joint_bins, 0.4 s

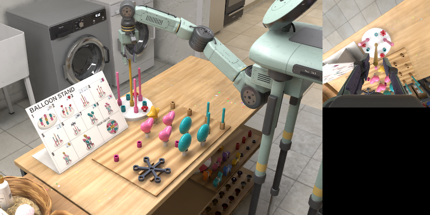R joints 13 115 -84 49 107 -110 71, 827 153 290, 0 0 -100, -50 -86 0, 36. Torso joints 606. Base. Camera -307 1350 1068, 52 -66 -54, -79 -62 -1

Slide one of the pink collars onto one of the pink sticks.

138 135 141 184 134 137 171 76 128 128 128 128
